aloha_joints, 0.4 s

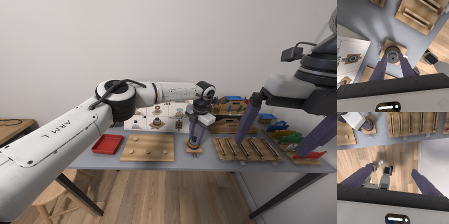R joints 126 41 -100 104 -60 97 -117, 405 -173 270, 0 0 -100, 0 -100 0, 128. L joints 96 -2 -107 49 -74 82 8, 567 -2 67, 0 0 -100, -65 -76 0, 40. Torso joints 355. Base. Camera 155 24 501, 79 22 -57, 27 -96 0
[1.673, -0.041, -1.860, 0.849, -1.297, 1.425, 0.142, 0.31, 2.200, 0.710, -1.746, 1.812, -1.054, 1.695, -2.050, 1.00, 0.355, 0.000, 0.000, 0.000]

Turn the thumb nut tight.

[1.693, -0.042, -1.903, 0.859, -1.255, 1.400, 1.093, 0.31, 2.201, 0.710, -1.746, 1.811, -1.054, 1.696, -2.051, 1.00, 0.355, 0.000, 0.000, 0.000]
